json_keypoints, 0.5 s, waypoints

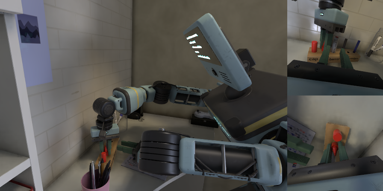R 647 -13 53, 0 0 -100, 89 45 0, 19. L 579 -35 78, 97 -23 0, -23 -97 0, 30. Base. Camera 438 605 496, 8 -96 -27, -100 -9 3
{"right": {"points": [647.5, -12.7, 173.5, 629.7, -21.5, 53.5, 664.9, -4.0, 53.5]}, "left": {"points": [462.8, -6.7, 77.5, 573.6, -59.3, 77.7, 585.4, -10.5, 77.9]}, "base": [0.0, 0.0, 0.000]}

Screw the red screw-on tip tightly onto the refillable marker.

{"right": {"points": [644.2, -21.8, 242.3, 638.9, -24.1, 122.0, 656.8, -15.2, 122.7]}, "left": {"points": [462.7, -6.7, 77.6, 573.4, -59.3, 77.8, 585.2, -10.5, 78.1]}}
